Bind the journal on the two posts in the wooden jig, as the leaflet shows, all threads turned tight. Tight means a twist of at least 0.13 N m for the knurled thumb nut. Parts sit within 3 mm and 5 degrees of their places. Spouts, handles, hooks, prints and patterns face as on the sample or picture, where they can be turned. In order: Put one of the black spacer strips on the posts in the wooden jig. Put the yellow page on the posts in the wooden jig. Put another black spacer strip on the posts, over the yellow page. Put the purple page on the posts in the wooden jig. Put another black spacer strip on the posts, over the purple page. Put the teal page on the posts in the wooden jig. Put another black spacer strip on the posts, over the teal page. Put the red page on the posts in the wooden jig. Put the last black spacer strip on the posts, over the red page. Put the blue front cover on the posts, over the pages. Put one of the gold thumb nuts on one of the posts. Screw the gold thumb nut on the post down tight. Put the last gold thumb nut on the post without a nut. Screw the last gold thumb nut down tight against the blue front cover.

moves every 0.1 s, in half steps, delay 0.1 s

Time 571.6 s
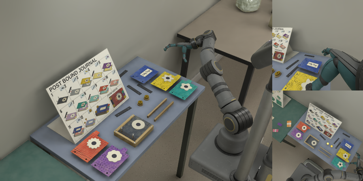C540 R564781653449570450423490563081t513469589i517610590m503610591e599753584

R484490489500494496500
hold
hold
hold
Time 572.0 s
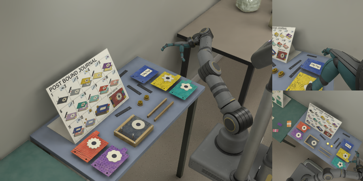C540 R561779651454571447420492560081t513469589i517610590m503610591e597754584

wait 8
R494520490t500505505i500495504m500495504
R487542480
R477572471i500495504m500495504
R475592467500502498500i500495504m500495504e447514474
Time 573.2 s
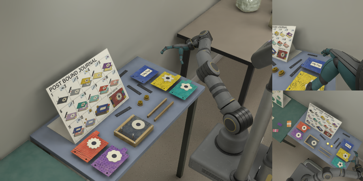C540 R560784649453571448420492560081t513473593i517606593m503606595e595753582

R477604469t500501501e451524480
R483606475t500501501e462532487
R489590484t500502502
R496570492t500500499i500498501m500499501
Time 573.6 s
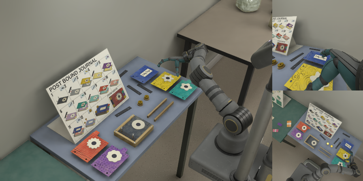C540 R556802644453571448421492560081t513475595i517602596m503602598e587757579

R498540496t500503502i500495503m500497501
R500518500t500501500i500499500m500499500
Rt500504502i500498501m500498500
Rt500507504i500496502m500498501
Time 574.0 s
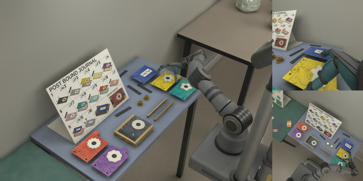C540 R556809643453571448421492560081t513477596i517599598m503600598e586760579

Rt500509505i500494503m500497501
R500500500t500506503i500496502
R500508500t500495497i501505497m500503499
R500518500
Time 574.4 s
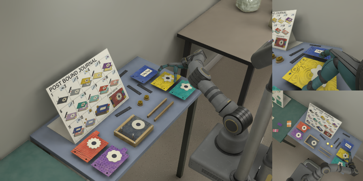C540 R556809643453572448421492560081t513485600i517594600m503598599e586760579

R500522500
R500522500
R500518500i500501500
R500512500
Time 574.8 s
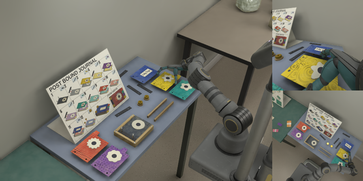C540 R556813643453571448421492560081t513478596i518601597m503601598e586762579

R500506500
hold
Rt500502502i500497502m500497502
R500502500t500505503i500495503m500495503
Ri500495503m500495503
